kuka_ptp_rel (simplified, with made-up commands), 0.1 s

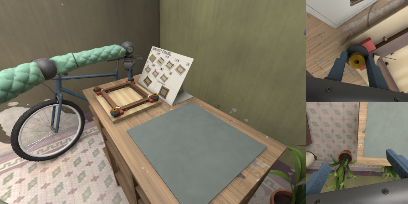R joints 125 61 -92 99 -67 115 -137, 678 -418 482, 0 0 -100, 0 100 0, 110. L joints 83 45 -78 64 -98 94 -42, 972 473 75, 0 0 -100, -87 -49 0, 38. Torso joints 614. Base. Camera 284 -330 519, 64 55 -54, 64 -77 -3

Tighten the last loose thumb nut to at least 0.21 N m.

L: PTP_REL {A1 -0.26, A2 0.01, A3 0.49, A4 0.03, A5 -0.22, A6 0.17, A7 11.27}
